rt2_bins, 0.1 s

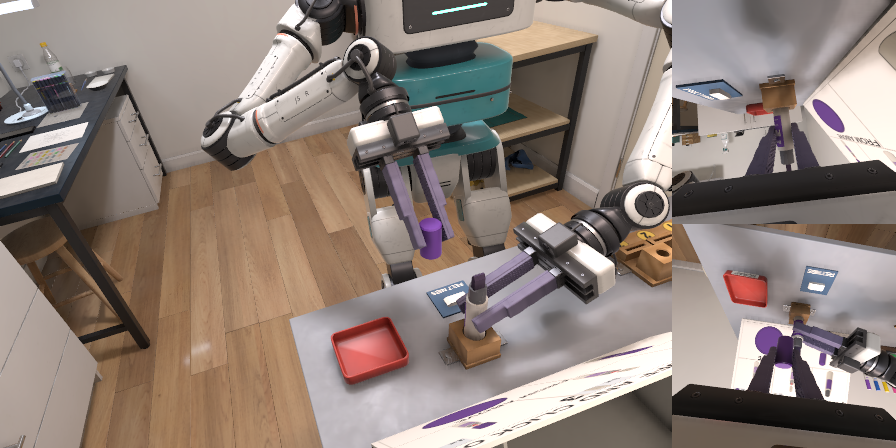R 522 -169 184, 70 12 -70, -17 99 0, 29. L 577 -126 81, 21 -92 -33, 97 22 0, 27. Base. Camera 947 -297 540, -81 1 -59, 12 98 -14

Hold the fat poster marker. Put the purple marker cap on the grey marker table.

0 121 122 112 128 128 128 255 128 128 128 128 128 128 255 128 128 128
